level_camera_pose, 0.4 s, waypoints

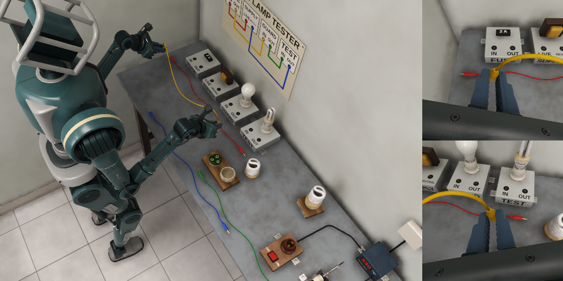R 74 1273 887, 59 62 53, 76 -18 -63, 11. L -167 1269 1285, 65 62 43, 41 19 -89, 11. Base. Camera 1459, 3 84 54, 100 -4 0
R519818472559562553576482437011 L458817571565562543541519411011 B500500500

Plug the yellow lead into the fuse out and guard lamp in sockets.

R515816473551562560576500435000 L458815568570562535545500411000
